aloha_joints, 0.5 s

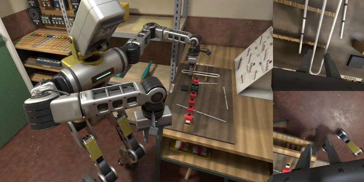R joints 116 19 -102 85 -65 89 96, 455 -50 1011, 0 0 -100, -54 -84 0, 35. L joints 86 119 -89 105 -89 87 13, 200 581 877, 0 0 -100, 45 -89 0, 30. Torso joints 337. Base. Camera 743 -359 1547, -60 52 -61, 68 73 -5
[1.493, 2.071, -1.549, 1.832, -1.547, 1.514, 0.229, 0.28, 2.031, 0.328, -1.786, 1.486, -1.134, 1.555, 1.675, 0.32, 0.337, 0.000, 0.000, 0.000]

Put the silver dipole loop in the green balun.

[1.524, 1.994, -1.357, 2.043, -1.475, 1.714, 0.524, 0.19, 2.030, 0.328, -1.786, 1.486, -1.135, 1.554, 1.675, 0.32, 0.338, 0.000, 0.000, 0.000]
